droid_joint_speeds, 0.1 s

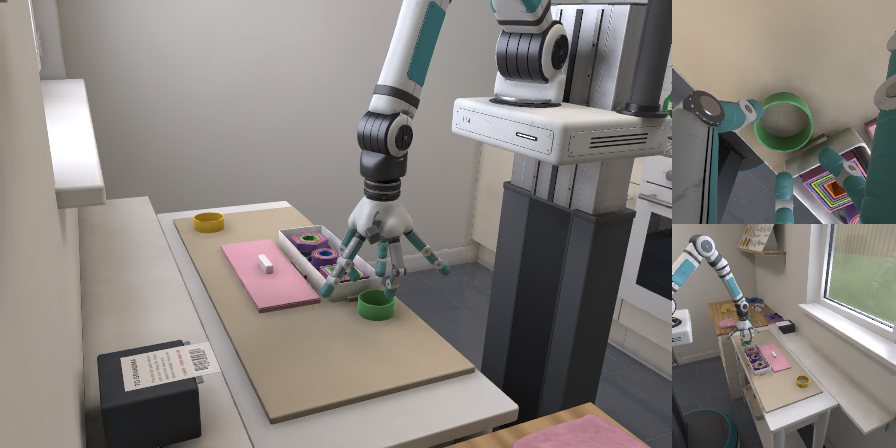R joints -21 41 116 0 23 111, 485 164 75, 0 0 -100, 0 -100 0, 68, tips 0 -42 147, 113 -37 129, 25 34 147, -25 34 147, -113 -37 129. Torso joints 776. Base. Camera 931 947 496, -40 -85 -34, -91 41 2

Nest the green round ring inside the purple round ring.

[-0.01, 0.24, -0.10, 0.00, -0.14, 0.01, 0.55, 0.000, -0.009, 0.000, 0.000, 0.000, 0.000, 0.013, 0.012, 0.001, 0.000, 0.000, 0.000, 0.000, 0.000, 0.000, 0.001, 0.000, 0.000, 0.00]
